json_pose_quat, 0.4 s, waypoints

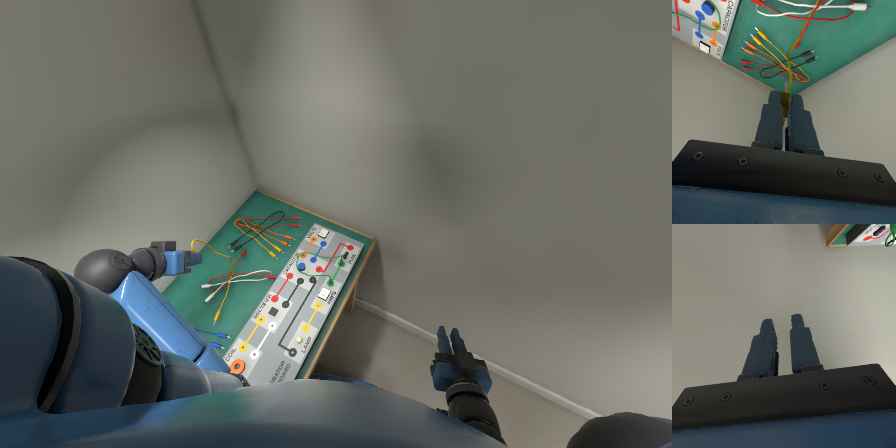R 284 -216 255, 87 0 -49, 0 100 0, 18. L 358 412 298, 56 -6 -83, -9 99 -13, 10. Base. Camera 101 12 900, 57 9 -82, 16 -99 0
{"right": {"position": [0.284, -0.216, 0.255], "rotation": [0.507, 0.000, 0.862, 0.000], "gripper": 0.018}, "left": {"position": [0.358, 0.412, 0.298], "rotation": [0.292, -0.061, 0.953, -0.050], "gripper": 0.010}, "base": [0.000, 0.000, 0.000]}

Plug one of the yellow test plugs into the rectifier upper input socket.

{"left": {"position": [0.362, 0.413, 0.374], "rotation": [0.422, -0.071, 0.898, -0.102], "gripper": 0.000}}
